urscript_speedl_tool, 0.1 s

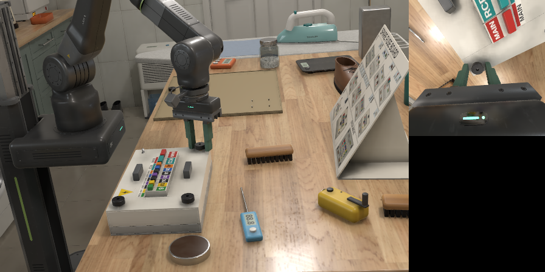R -61 524 1218, 0 100 0, -86 0 50, 36. Base. Camera 1460, -4 38 92, 100 10 0

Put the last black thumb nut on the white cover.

speedl(in_tool([-0.001, 0.004, -0.092, 0.00, 0.00, 0.00]), a=5)
rq_move(172)
set_base([0.000, 0.000, 0.00])
